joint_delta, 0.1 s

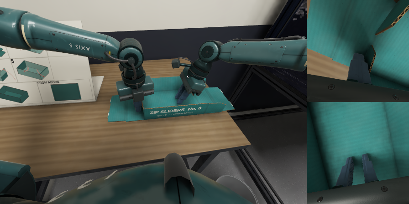R joints 103 25 -111 86 120 -63 -55, 492 -42 817, -8 34 -94, 97 26 1, 20. L joints 113 33 -115 112 -76 73 -80, 406 113 830, 0 0 -100, 46 -89 0, 0. Torso joints 247. Base. Head 8 46. Camera 108 12 1177, 69 10 -71, 14 -99 0

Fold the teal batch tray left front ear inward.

R494498496499497503500500 L480443524454506507431501 B500500500
